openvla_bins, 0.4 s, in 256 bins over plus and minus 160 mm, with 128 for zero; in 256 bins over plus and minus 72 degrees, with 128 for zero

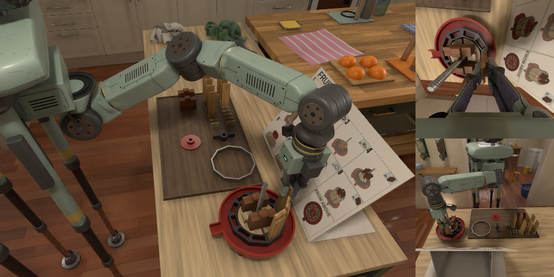R 195 121 649, -5 72 69, 97 -13 21, 11. Base. Camera 702, 0 -70 -71

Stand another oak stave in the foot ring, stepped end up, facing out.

124 136 133 130 130 125 0 128 128 128
